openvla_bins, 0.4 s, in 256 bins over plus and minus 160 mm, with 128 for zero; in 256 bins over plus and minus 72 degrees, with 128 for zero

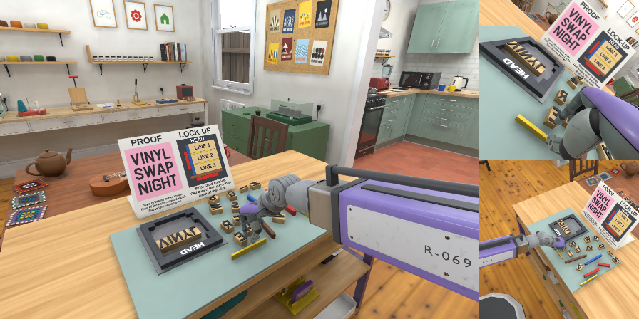R 28 223 730, -2 92 39, -58 -32 75, 5, tips 15 30 122, 16 63 122, 6 36 87, -9 31 78, -18 32 70. Base. Camera 550, 1 -92 -38

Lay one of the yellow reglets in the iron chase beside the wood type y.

132 129 127 128 128 128 1 129 130 127 128 128 128 127 128 128 128 128 128 128 128 128 128 128 128
